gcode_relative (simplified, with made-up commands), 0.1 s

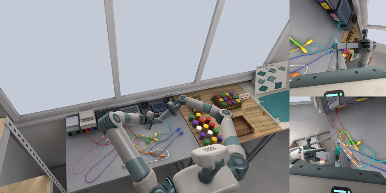R 644 -20 160, -29 88 -37, -27 -44 -86, 15. L 614 -19 176, 16 -79 -59, 47 -47 75, 5. Base. Camera -186 419 1348, 67 -24 -71, -31 -95 3

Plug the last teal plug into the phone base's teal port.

T1 G91 G1 X0.0 Y0.0 Z0.0 A0.0 B0.0 C0.0 S0.0
T2 G91 G1 X0.0 Y0.0 Z0.0 A0.0 B0.0 C0.0 S19.7
